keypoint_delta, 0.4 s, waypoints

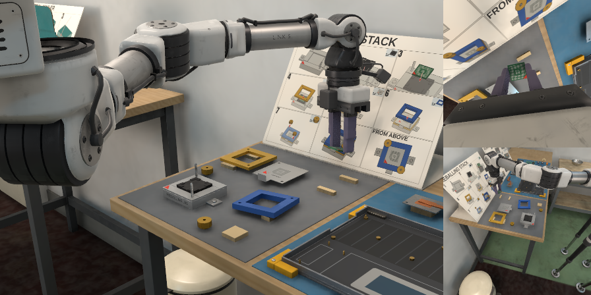R 223 398 1076, -2 100 -9, 43 -8 -90, 34. Base. Camera 471, -2 34 94, 100 5 0

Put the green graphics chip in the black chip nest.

R385491483538496464491499521 B500500500
